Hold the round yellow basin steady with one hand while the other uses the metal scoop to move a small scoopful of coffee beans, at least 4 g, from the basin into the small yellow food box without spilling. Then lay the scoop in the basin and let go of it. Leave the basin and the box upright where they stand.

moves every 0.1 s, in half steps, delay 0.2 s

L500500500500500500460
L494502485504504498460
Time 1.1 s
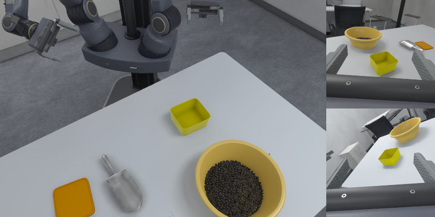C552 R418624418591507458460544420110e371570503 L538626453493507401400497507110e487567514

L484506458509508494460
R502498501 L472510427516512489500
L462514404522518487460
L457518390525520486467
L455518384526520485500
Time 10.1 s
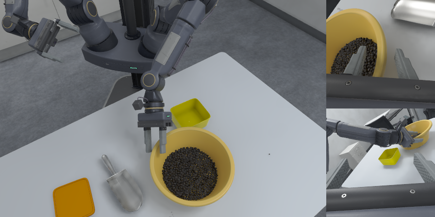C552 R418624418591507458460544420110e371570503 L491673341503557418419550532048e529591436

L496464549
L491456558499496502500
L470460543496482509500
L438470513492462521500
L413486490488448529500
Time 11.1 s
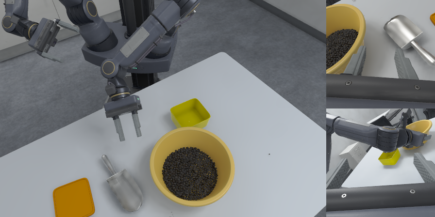C552 R418624418591507458460544420110e371570503 L469664348528552419405528486048e510593429

L426546489489452524500
L446536492491466518500
L469520494492480511500
hold
L500500500
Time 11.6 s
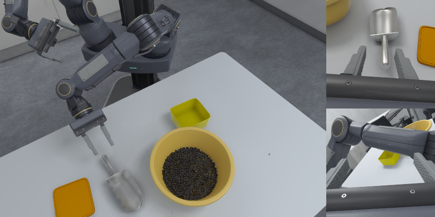C552 R418624418591507458460544420110e371570503 L447676344551553432420501440048e479615418

hold
L502498501
hold
hold
L502496501
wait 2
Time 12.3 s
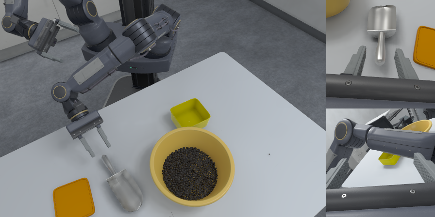C552 R418624418591507458460544420110e371570503 L446677344552553432421500439048e479615418

hold
L508512493
L515528484
L520536477
L518534479
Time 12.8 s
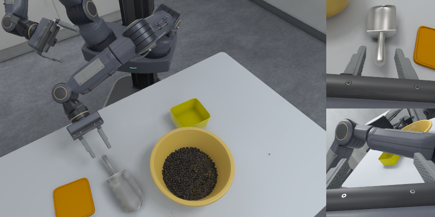C552 R418624418591507458460544420110e371570503 L447678343552553432421500439048e479616418

L518528483
L512524487
L511520488
L511518488
L508512493
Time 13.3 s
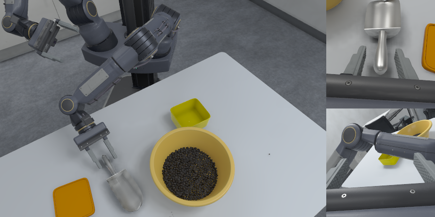C552 R418624418591507458460544420110e371570503 L451687337552552432421500439048e480622415

hold
hold
hold
R502498501500500500460 L502498501502500501460
R502498501500500500460 L502498501502500501460
R502498501500500500460 L502498501500500500460
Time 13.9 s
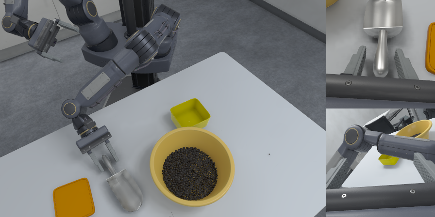C552 R418624418591507458460544420110e371570503 L452689336552553433421500439048e480623414

hold
L500498503500500500460
R503500502500500500460 L502498501500500500468
R503500502500500500464 L502498501
hold
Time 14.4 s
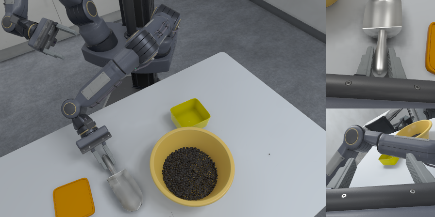C552 R418624418591507458460544420077e371570503 L452689336552553433421500439022e480623414

hold
R500498503
hold
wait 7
L502484501
L502456501
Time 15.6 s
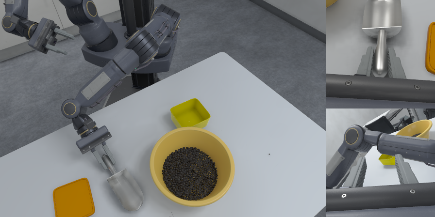C552 R418624418591507458460544420048e371570503 L452689336552553433421500439022e480623414

R502498501 L505428496500502503500
L514410488502506507500
R512504494504504501500 L532406474508514513500e567450508
R530512480514510498500 L550410457513522520500
R555520464526516495500 L567416448515526526500
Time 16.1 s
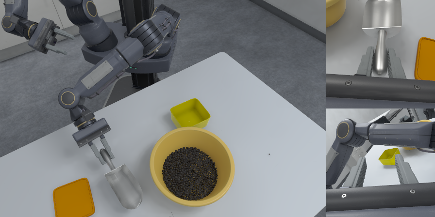C552 R419624418590507457459545421048e371570503 L454671333545558432417498444022e489613417

R572530447536522492500 L576420452517530530500
R585538436544528491500 L586422465519532532500
R592542434547530490500 L593426482520534533500
R591540436549530492500 L596436502522536534500
R592542434550532490500 L602442521521538536500
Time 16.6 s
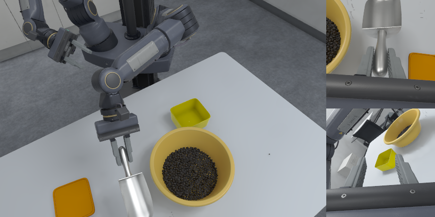C552 R438633403581518444450571450048e375570493 L475650323507577437408481467022e519605422

R595544434550532490500 L606452539521538536500
R594544435550530490500 L605464556520536533500
R591542436549530492500 L600478570522534531500
R591544436547532490500 L598486583522534531500
R591544436546530489500 L594494588520532530500
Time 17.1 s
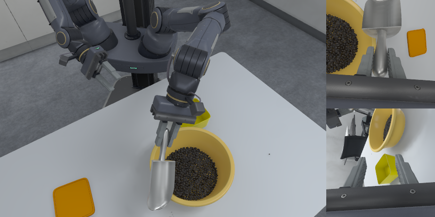C552 R460644387568537437449586496048e384573478 L500639332467583455410458490022e540608430

R587544438542526491500 L586500589520530527500
R575546436532522494500 L569506582519526522500
R570550437521516496500 L554508568514520518500
R558546446510508497500 L534506545509512512500
R542538457504504498500 L513504522505506504500
